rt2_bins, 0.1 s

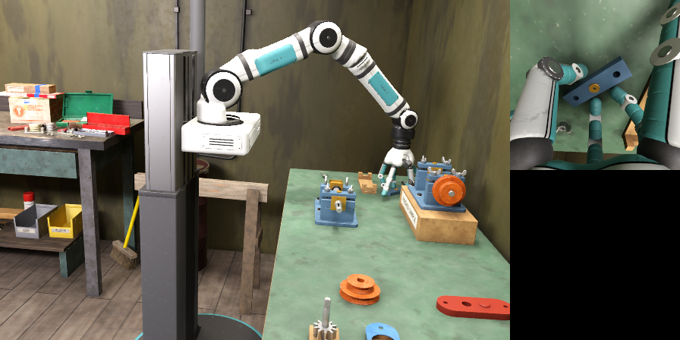R 661 206 16, 0 0 -100, -67 74 0, 42, tips 0 -29 147, 106 -35 135, 17 23 147, -17 24 147, -112 -36 130. Base. Camera 339 -1459 528, -11 96 -28, 99 12 4

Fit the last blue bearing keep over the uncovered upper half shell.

0 128 128 128 128 128 128 206 128 129 128 128 128 128 128 128 128 128 128 128 128 128 128 128 128 128
